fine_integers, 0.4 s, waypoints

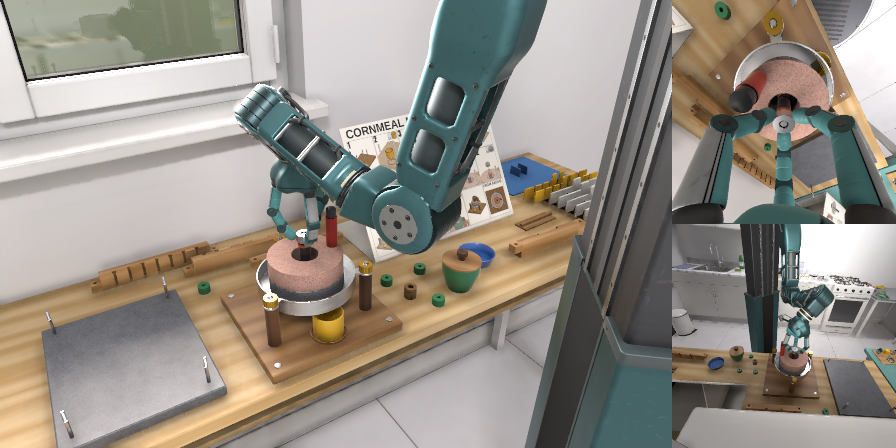R 342 -211 168, 0 0 -100, 45 89 0, 25, tips 0 -21 153, 18 10 152, -18 10 153. Base. Camera 140 552 633, 16 -85 -50, -98 -18 -2
34204,-21141,16773,-7277,-30558,17,2450,0,-2087,15278,1774,1024,15239,-1758,1015,15276,0,0,0

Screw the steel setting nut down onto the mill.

34185,-21140,16772,45,-31405,11,3140,0,-2387,15222,2064,1197,15191,-1954,1141,15226,-5,5,-1
